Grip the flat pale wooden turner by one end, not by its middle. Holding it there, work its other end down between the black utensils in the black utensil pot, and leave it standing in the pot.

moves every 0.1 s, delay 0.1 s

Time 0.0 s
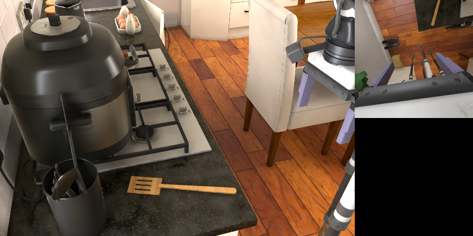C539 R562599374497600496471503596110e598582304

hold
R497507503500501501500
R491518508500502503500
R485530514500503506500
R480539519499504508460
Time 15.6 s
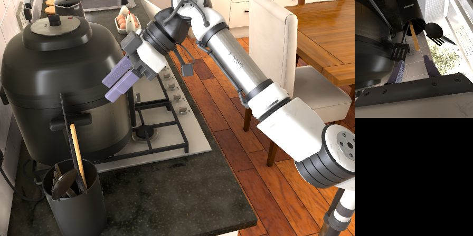C539 R459591392428565477526494404051e558600353

hold
hold
hold
hold
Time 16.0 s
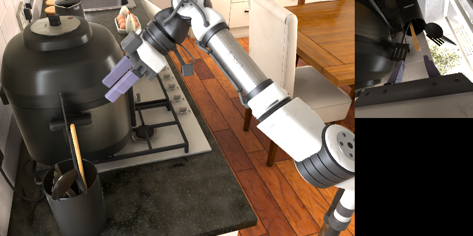C539 R459591392428565477526494404051e559600353

done
